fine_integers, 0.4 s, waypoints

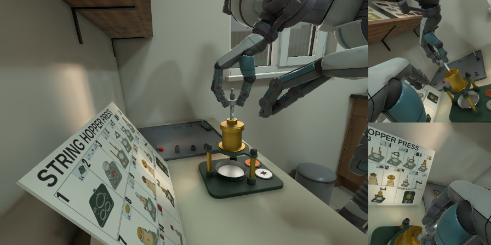R 593 -27 255, 0 1 -100, 90 -43 0, 18, tips 21 38 153, 34 76 155, 9 77 155. L 536 192 234, 26 -36 -90, -51 73 -44, 119, tips 21 14 152, 30 -130 154, 6 -130 154. Base. Camera 742 435 344, -1 -95 -30, -100 4 -7
59307,-2708,25451,-26442,-16744,-146,1835,2089,3788,15328,3396,7596,15523,909,7729,15480,53560,19187,23432,-8825,27932,-6520,11900,2137,1355,15192,2993,-12973,15355,582,-13026,15444,0,0,0

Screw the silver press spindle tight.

59357,-2602,25350,-30713,-7102,-58,337,2302,5195,14971,3294,6789,15288,874,7017,15218,53554,19184,23478,-8814,27923,-6550,11900,2134,1349,15194,2996,-12957,15361,582,-13008,15449,9,6,3
